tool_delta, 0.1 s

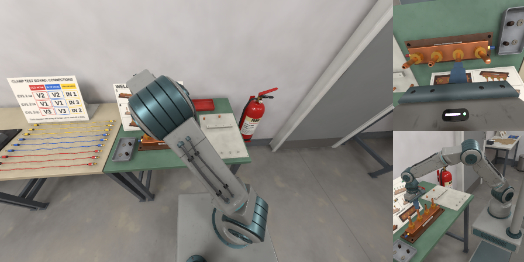R -216 514 486, 0 100 0, -100 0 -7, 0. Base. Head -2 50. Camera 678, 0 76 65, 100 0 0

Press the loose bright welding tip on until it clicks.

R500499508500500500500 B500500500 E501500
